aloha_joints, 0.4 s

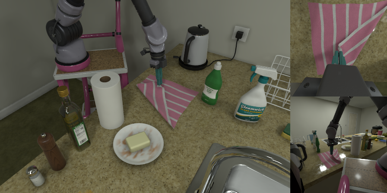R joints -52 32 17 125 -42 24 53, 431 342 60, 11 9 -99, 65 -76 0, 2. Camera 1235 130 683, -74 13 -66, 17 99 0
[-0.911, 0.559, 0.290, 2.175, -0.739, 0.427, 0.925, 0.02]

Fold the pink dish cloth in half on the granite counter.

[-0.889, 0.643, 0.488, 2.002, -0.822, 0.586, 0.584, 0.01]
